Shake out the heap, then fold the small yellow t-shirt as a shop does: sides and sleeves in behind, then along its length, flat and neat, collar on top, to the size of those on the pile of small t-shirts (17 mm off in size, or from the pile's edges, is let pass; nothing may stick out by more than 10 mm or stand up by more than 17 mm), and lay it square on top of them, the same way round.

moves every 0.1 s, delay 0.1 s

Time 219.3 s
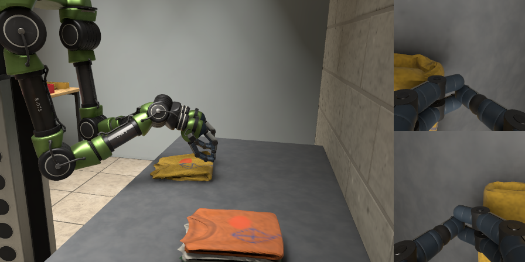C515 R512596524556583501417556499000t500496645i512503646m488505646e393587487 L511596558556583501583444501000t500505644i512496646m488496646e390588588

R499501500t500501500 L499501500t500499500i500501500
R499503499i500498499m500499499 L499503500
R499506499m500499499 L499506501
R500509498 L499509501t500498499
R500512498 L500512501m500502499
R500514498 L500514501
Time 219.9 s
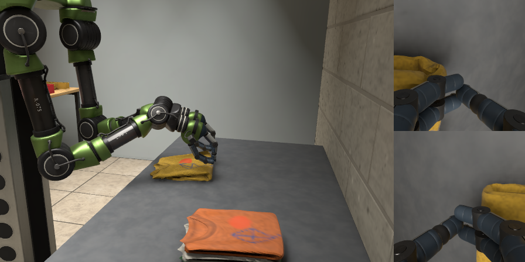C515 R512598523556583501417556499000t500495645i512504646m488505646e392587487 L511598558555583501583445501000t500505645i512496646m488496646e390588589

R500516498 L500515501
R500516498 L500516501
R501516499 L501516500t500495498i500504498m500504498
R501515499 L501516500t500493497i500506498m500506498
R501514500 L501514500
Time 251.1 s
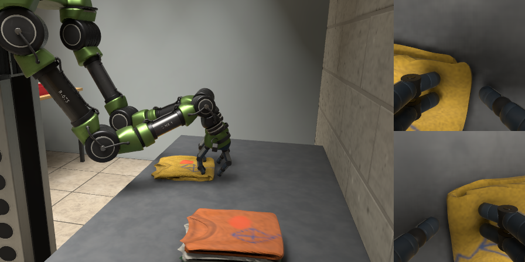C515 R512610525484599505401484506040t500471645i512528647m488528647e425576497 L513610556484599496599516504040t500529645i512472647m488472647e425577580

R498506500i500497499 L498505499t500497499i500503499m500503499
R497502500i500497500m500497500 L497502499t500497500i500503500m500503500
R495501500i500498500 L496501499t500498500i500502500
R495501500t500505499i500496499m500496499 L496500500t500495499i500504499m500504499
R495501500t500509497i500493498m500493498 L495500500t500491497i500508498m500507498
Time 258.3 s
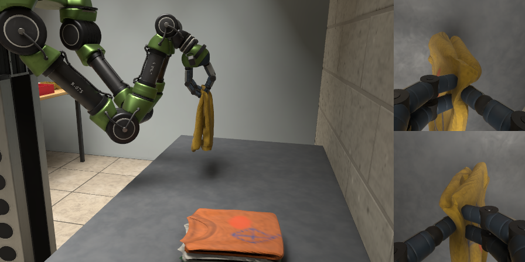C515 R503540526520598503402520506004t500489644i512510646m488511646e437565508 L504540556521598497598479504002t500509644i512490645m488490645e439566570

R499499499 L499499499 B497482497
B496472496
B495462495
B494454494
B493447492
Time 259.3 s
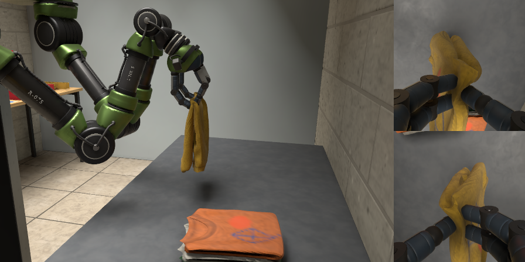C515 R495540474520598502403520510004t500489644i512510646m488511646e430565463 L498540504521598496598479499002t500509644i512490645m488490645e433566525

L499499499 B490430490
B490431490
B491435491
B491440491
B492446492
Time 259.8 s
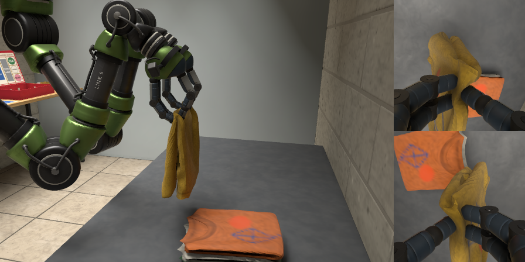C515 R487540432521598501403520514004t500489644i512510646m488511646e421565424 L491540463521598496598479496002t500509644i512490645m488490645e427566486

B493452493
B495460495
B496468496
B497478497
B498488498
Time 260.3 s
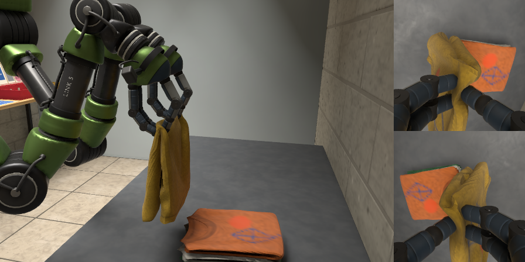C515 R482540408521598501403520516004t500489644i512510646m488511646e415565399 L486540438521598496598479494002t500509644i512490645m488490645e422566461

hold
hold
hold
hold
hold
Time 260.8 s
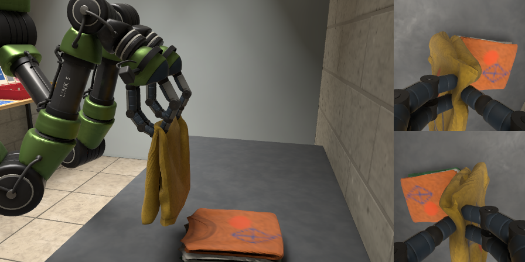C515 R481540407521598500403520516004t500489644i512510646m488511646e414564396 L486540437521598495598479493002t500509644i512490645m488490645e422566458

hold
hold
hold
hold
hold
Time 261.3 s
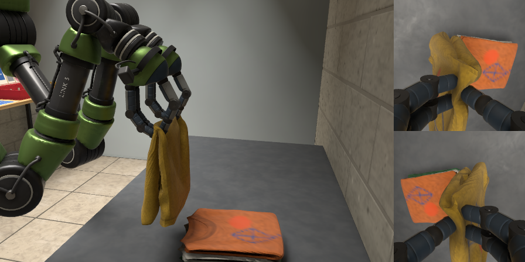C515 R481540406521598501403520516004t500489644i512510646m488511646e414565396 L485540437521598495598479493002t500509644i512490645m488490645e422566457

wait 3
R499502500 L499502500
R499509500e500509499 L499509500e500510501
R499518500e500518499 L499519500e500519501
R499525500e500526500 L499526500e500526501
R499526500e502527500 L499526500e502527500
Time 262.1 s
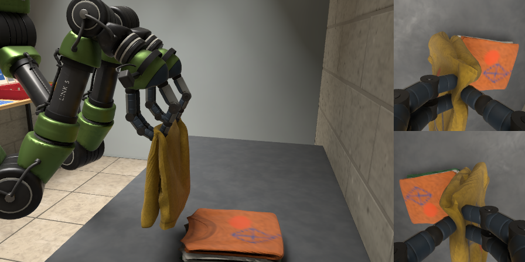C515 R481542406521598501403520516004t500489644i512510646m488511646e414567396 L485542437521598495598479493002t500509644i512490645m488490645e421568458

R499520500e502522500 L499520500e502522500
hold
hold
hold
hold
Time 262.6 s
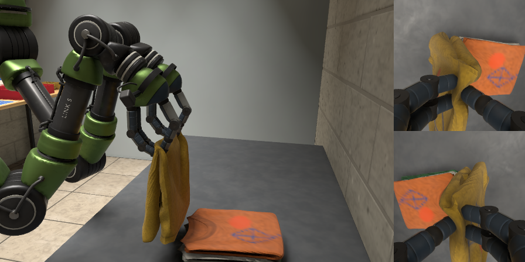C515 R481549406521598501403520516004t500489644i512510646m488511646e414574396 L486549437521598495598479493002t500509644i512490645m488490645e422575457

hold
hold
R499500500
hold
R500500500 L500500500
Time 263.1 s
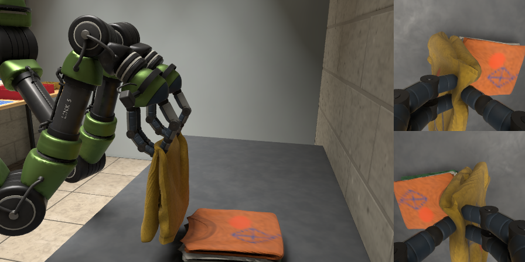C515 R481550406521598501403520516004t500489644i512510646m488511646e414574396 L485550436521598495598479493002t500509644i512490645m488490645e422575458

R502500500 L502500500
R506501500500500501500 L506501501500500501500
R510502500500500502500 L510502501500500502500
R515503500500500503500 L514503501500499503500
R519504501501500503500 L518504501500499504500
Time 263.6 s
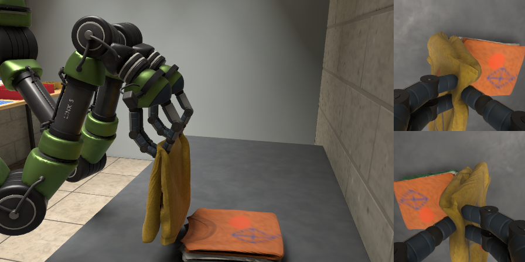C515 R483550406520598501403519516004t500489644i512510646m488511646e415574396 L487550437520598495598480493002t500509644i512490645m488490645e422575458

R521505500501500503500 L520505500500499504500
R522506500501500504500 L521506500500499504500
R522507499501500504500 L522507500500499504500
R523507499501500504500 L522507500500500505500
R522507499501500505500 L522507499500500505500
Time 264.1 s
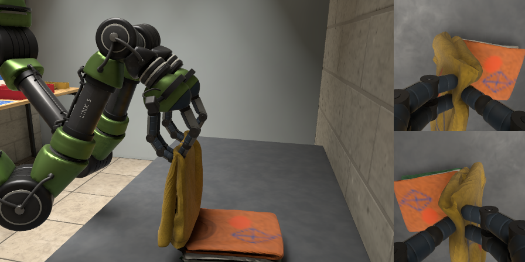C515 R492553406514599502402513516004t500489644i512510646m488511646e420570394 L496553437513599496599486495002t500509644i512490645m488490645e427571459

R522508498501500505500 L522508498501500505500
R522508497501500505500 L522508498501500505500
R522509497501500505500 L522510498500500506500
R522510498501500506500 L522510498500500506500
R521510498501500506500 L522511498500500506500
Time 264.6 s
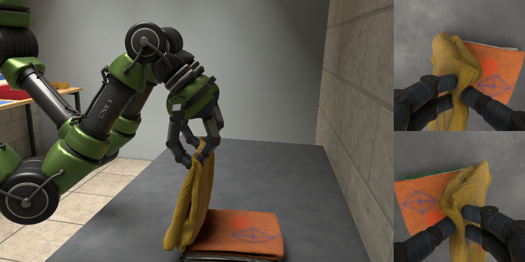C515 R500556406507600503401507516004t500489644i512510646m488511646e423566393 L504556436506600497600494495002t500509643i512490645m488490645e431568459

R521511498501500506500 L521511498500500506500
R520512498501500505500 L520511498500500505500
R519513498501500504500m500492497 L519512498500500504500
R519513498501500504500 L519513498500500504500t500493497
R518514497501500504500 L518515498500500504500
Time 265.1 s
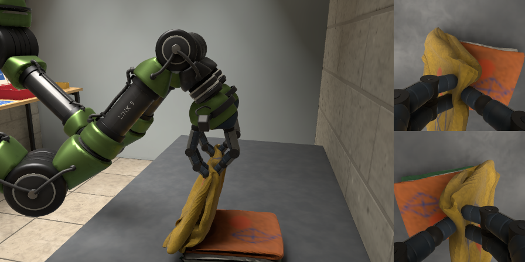C515 R508561405499600504401498516004t500490644i512510646m488511646e428561392 L512561435498600497600502495002t500509643i512490645m488490646e436563460

R518515497501500504500 L518515498500500504500
R518516498501500504500 L518516498500500504500
R518516498501500504500 L518516498500500504500
R517516498500500504500 L518516499500500504500
R517516498500500503500 L517516499500500503500
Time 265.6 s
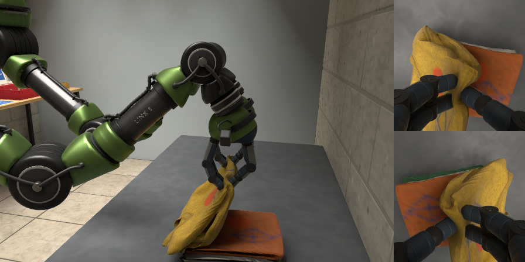C515 R516567404493600505402492516004t500490644i512510646m488511646e431557390 L520567434492600497600508495002t500509643i512490645m488490646e439559460

R516517498500500503500 L516516499500500503500
R516517498 L516516498500500502500
R516516498501500502500 L516517498500500502500
R515517498501500502500 L515518498500500502500
R515517498 L515517498500500502500
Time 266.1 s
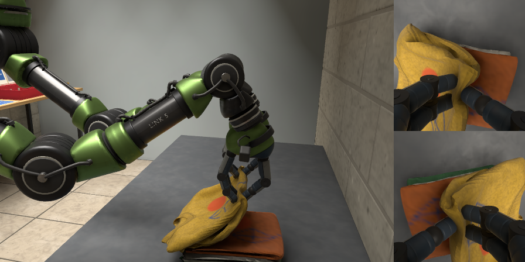C515 R523574403488599505402487516004t500490644i512510646m488511646e435552389 L527574434487599497599513495002t500509643i512490645m488490646e443554460

R513516499500500501500 L513516499
R511514499500500501500 L511514499500500501500
R509510499500500501500 L508510499500500501500
R506507499 L506507500
L503504500
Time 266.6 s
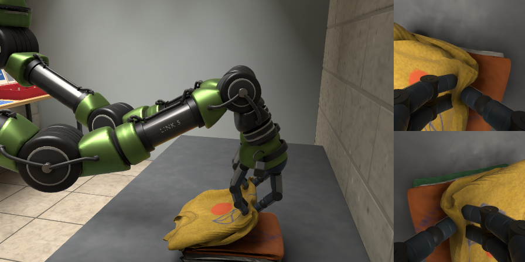C515 R528580403486599506402485515004t500490644i512510646m488511646e437548389 L532580433485599497599515494002t500509643i512490645m488490646e445551460

hold
R499500500
hold
hold
R500501500 L500501500
R501502500 L501502500
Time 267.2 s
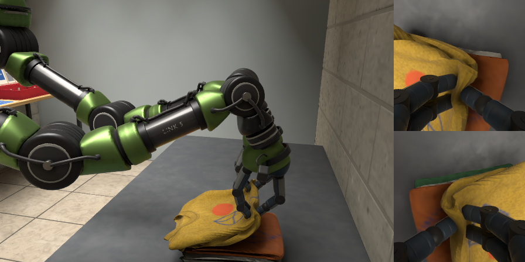C515 R529581403485599506402485515004t500490644i512510646m488511646e438547389 L533581433484599497599516495002t500509643i512490645m488490646e445550460

R503505500 L503505500500500499500
R505507499500500499500 L505507500
R507510499 L507510500500500498500
R509511499500500498500 L509511500
R509513500500500498500 L509512500500500498500
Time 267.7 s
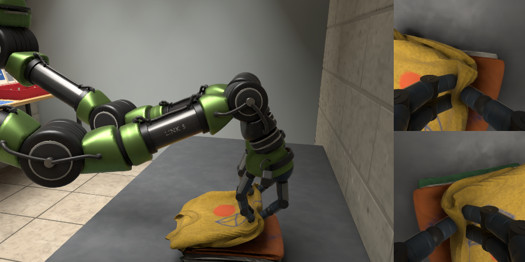C515 R531584403486599506402485515004t500490644i512510646m488511646e438546389 L535584433485599497599515495002t500509643i512490645m488490646e446549460

R509513500 L509513500500500498500
R509513499500500498500 L509514500500500498500
R509513499500500497500 L509514500500500498500
R509513499 L509513499500500497500
R508514499499500497500 L509513499
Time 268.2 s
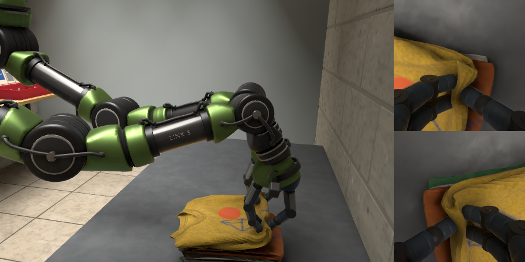C515 R536590403489599506402488515004t500490644i512510646m488511646e440543389 L540590433487599497599512495002t500509643i512490645m488490646e447547460

R508513499 L508512499500500497500
R507511499500500497500 L507511499
R505508499 L505509499500500498500
R503506499500500498500 L504507499500500498500
R501504499
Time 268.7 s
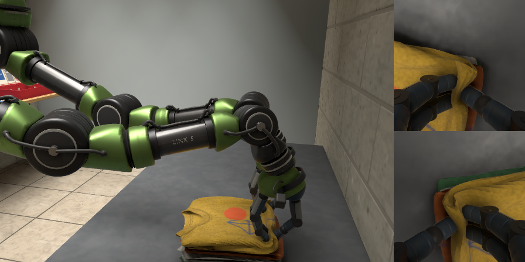C515 R539594402491599505402491515004t500490644i512510646m488511646e441541389 L543594432490599497599510495002t500509643i512490645m488490646e448545460

L500502500
hold
hold
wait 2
R497498500 L497498500
R495495500 L495495501
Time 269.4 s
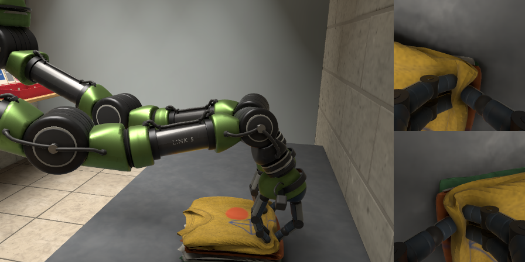C515 R540595402492600505402491515004t500490644i512511646m488511646e441540389 L543595432491600497599509495003t500509643i512490645m488490646e448545460

R492490500 L492490501
R489485501 L489485501
R485480501 L485480501
R482478502500500499500 L483477501
R480476502 L480476502500500499500
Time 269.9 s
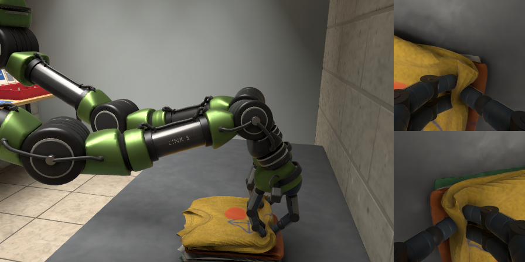C515 R537590402492600505402492515004t500490644i512511646m488511646e439545389 L540590433491600497599509495002t500509643i512490645m488490646e446549460

R479476502500500498500 L480476502500500498500
R479476502500500498500 L479477502500500498500
R478477502499500497500 L479477502500500497500
R478478502 L478478502
R477479502499500497500 L477479502500500497500
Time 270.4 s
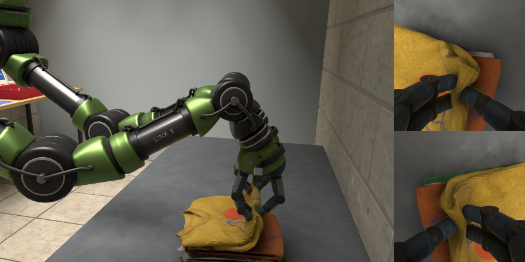C515 R529581403496600505401495515004t500490644i512511646m488511646e434553389 L533581433494600497600505495002t500509643i512490645m488490646e442556461

R476481502 L476480503500500497500
R475482502500500497500 L475482503500500497500
R474484502500500497500 L473483503500500497500
R473485502499500496500 L473485502500500496500
R474487502499500496500 L474487502500500496500
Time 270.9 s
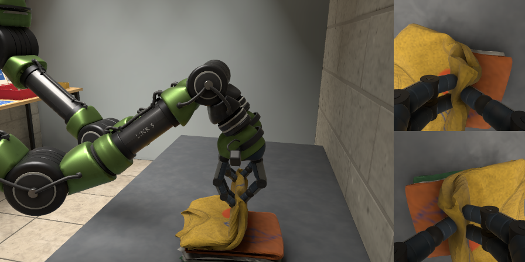C515 R520575404500600504401499515004t500490644i512511646m488511646e429560390 L524574434499600497600501495002t500509643i512490645m488490646e437562461

R475489502499500497500 L476489502500500497500
R480491502 L480491502500500498500
R484494502500500498500 L484494502
R490496501 L490496501500500499500
hold
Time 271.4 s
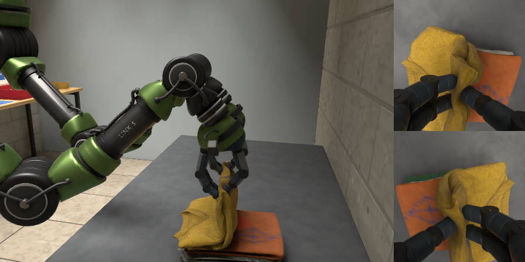C515 R512571405504600503401504515004t500490644i512511646m488511646e424566391 L516571435503600497600497495002t500509643i512490645m488490646e432568461

R497498500500500500500
hold
R499499500
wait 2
R499495500e502495500 L499495500e501496500
R499489500e501488500 L499489500e501489500
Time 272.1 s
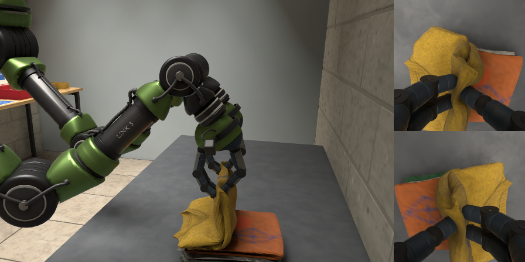C515 R512571405504600503401504515004t500490644i512511646m488511646e424566391 L516571435503600497600497495002t500509643i512490645m488490646e432568461

R499480500e501480500 L499480500e501480500
R498471500e502472500 L499471500e502473500
R498464500e504468500 L498464500e503468499
R498464500e503467500 L498464500e503468499
R499467500e502468500 L499467500e502469500
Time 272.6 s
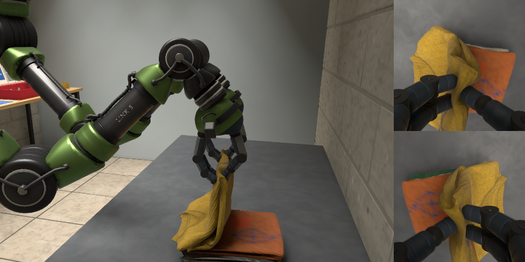C515 R512561405504600503401504515004t500490644i512511646m488511646e424560391 L516562435503600497600497495002t500509643i512490645m488490646e432561461

R499471499e501469500 L499470500e501470500
R499470499e501469500 L499470500e501470500
R499471499e501470500 L499471500e501470500
R499471500e501470500 L498471500e501471500
R499471500e501470500 L498471500e501471500
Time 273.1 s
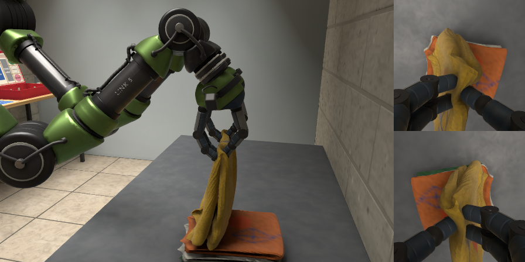C515 R512550405504600503401504515004t500490644i512511646m488511646e424548391 L516550435503600497600497495002t500509643i512490645m488490646e432549461

R499471500e501470500 L499471500e501471500
R498474500e500471500 L499473500e500472501
R498480500e498476499 L499480500e498476501
hold
hold
